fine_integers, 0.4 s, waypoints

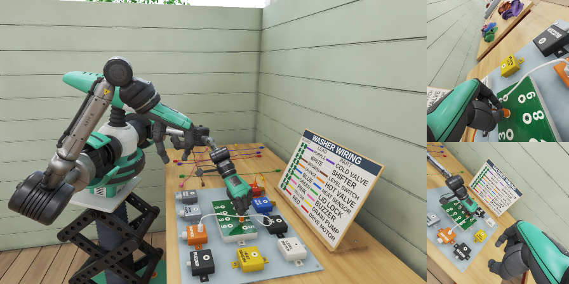R 425 -390 380, -1 0 -100, 85 53 -1, 16, tips 15 25 124, 15 68 126, 7 43 74, -10 40 66, -21 39 60. L 573 -138 71, 21 2 -98, -56 82 -10, 0, tips 15 -42 122, 16 -55 124, 7 -44 68, -10 -41 60, -21 -40 55. Base. Camera 594 -904 594, -14 94 -32, 99 15 0
42529,-38988,37997,-15239,-27411,99,1568,1488,2491,12422,1513,6810,12562,656,4309,7390,-970,3992,6585,-2150,3906,5963,57313,-13793,7086,-8857,27999,-604,0,1478,-4204,12192,1644,-5492,12391,651,-4447,6826,-958,-4109,6028,-2137,-4030,5535,0,0,0

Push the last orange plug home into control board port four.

42818,-39016,37922,-15228,-27392,112,1589,1502,2498,12424,1505,6777,12559,649,4333,7344,-974,3991,6592,-2068,3900,5917,57203,-13865,8129,-8964,28254,338,1308,1516,-2546,12458,1525,-6850,12540,651,-4333,7244,-1054,-4203,6411,-2136,-4031,5743,6,3,1
